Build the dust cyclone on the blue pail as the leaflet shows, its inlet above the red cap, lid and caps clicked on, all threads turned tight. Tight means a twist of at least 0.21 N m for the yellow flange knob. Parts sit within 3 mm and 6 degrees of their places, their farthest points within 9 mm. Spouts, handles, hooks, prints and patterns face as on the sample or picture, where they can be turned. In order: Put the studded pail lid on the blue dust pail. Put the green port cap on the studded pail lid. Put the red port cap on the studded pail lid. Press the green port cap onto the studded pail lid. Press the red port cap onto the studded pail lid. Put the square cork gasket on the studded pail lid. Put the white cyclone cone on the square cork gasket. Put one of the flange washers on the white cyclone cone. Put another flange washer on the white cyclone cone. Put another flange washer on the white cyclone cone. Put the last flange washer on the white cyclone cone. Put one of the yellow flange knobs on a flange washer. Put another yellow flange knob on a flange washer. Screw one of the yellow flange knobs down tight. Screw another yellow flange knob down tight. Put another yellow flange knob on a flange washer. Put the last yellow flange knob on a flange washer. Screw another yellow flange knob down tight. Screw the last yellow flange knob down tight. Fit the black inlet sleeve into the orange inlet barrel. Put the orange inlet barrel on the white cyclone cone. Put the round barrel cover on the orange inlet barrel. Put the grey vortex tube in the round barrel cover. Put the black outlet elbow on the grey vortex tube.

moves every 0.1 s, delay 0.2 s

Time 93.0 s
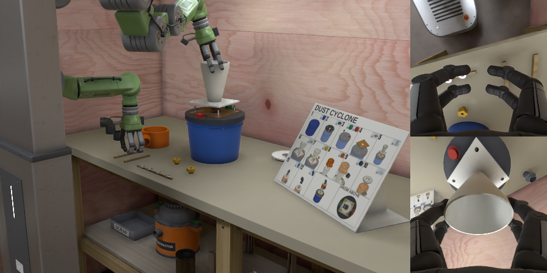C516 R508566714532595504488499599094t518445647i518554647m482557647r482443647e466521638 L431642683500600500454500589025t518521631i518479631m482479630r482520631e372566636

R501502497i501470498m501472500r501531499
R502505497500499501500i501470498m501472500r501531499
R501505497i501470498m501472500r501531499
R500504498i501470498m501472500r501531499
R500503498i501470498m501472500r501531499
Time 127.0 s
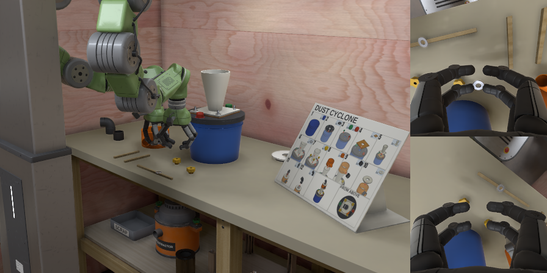C516 R472631660499600510404496528025t518479631i518520630m482521630r482479630e450569580 L452637697499600499449501586011t518513631i518487631m482485632r482515632e391563650

R469528494495519501500 L501496507r500492495
R478527496497513500500 L500498502501500500500m500508496
R488521497499507500500
R496514499 Lm500509495
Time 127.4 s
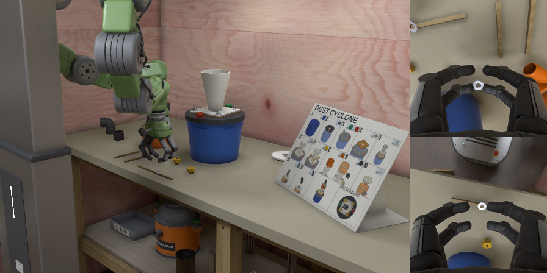C516 R455644657501600500419500558025t518479631i518520630m482521630r482479630e448570581 L454634704500600500448500585011t518513631i518487631m482485631r482515631e395562655

R499507499
R500502499 Lr500491495
hold
Lm500510495
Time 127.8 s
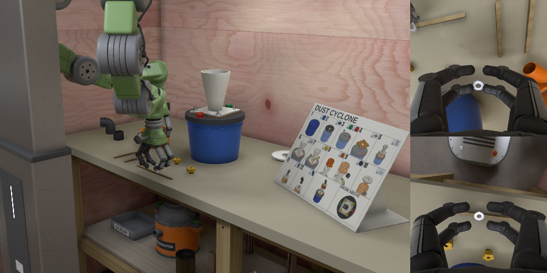C516 R454649657500600500420500560025t518479631i518520630m482521630r482479630e448571582 L454634704500600500448500585011t518513631i518487631m482485631r482515631e395562655

Lr500490494
L500500499m500510494
R500500500 Lm500511494
hold
Lr500489494
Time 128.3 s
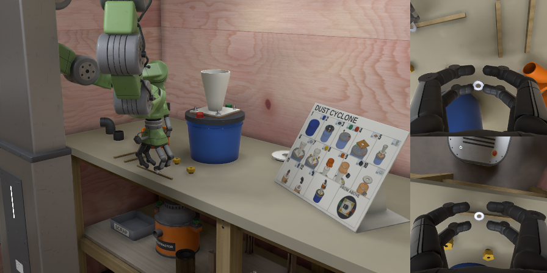C516 R455649657500600500420500560025t518479631i518520630m482521630r482479630e448571582 L454634704500600500448500585011t518513631i518487631m482485631r482515631e396562655

hold
Lm500512494
Lm500512493
Lr500488493
Lm500513493
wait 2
Lr500487493
Lm500514492
Lr500487492
hold
Lm500515492r500486492
R500501499
R500504500 Lm500515491
R500508500
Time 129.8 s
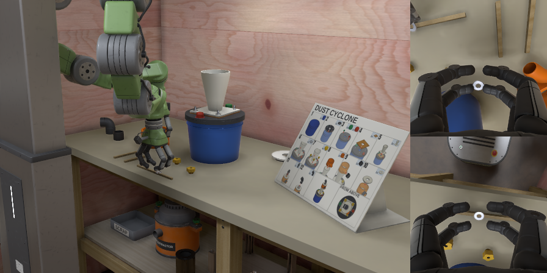C516 R455649657500600500420500560025t518479631i518520630m482521630r482479630e448571582 L454634704500600500448500585011t518513631i518487631m482485631r482515631e395562655

R500511499 Lm500516491
R499512499 Lr500485491
R499509499
R499505499 Lm500517490
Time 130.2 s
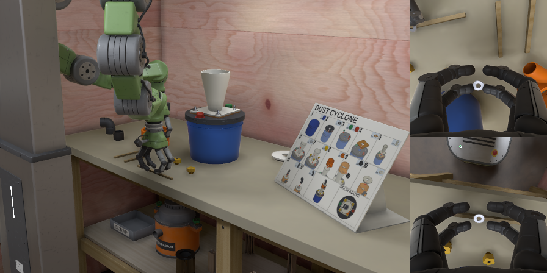C516 R455653658500600500420500560025t518479631i518520630m482521630r482479630e448572583 L454634704500600500448500585011t518513631i518487631m482485631r482515631e395562655

Lr500484491
R500501499m500500501r500500501
Rt500504500i500498501m500498501r500502501
Rt500506500i500496501m500496501r500504501 Lr500484490
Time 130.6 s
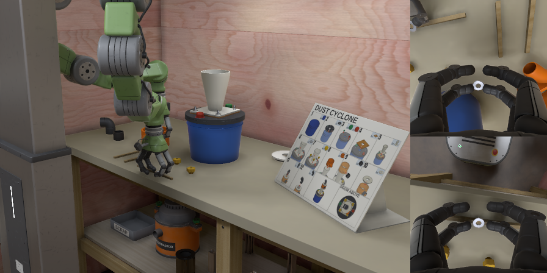C516 R454654658500600501420500560025t518479631i518520630m482521630r482479630e448572583 L454634704500600500448500585011t518513631i518487631m482485631r482515631e395562655

Ri500495501m500496501r500504501 Lm500518489r500483490
Rt500503500i500495500m500495501r500505501
Rt500498500i500499499m500499500r500501500
Rt500502498i500494497m500494498r500506498
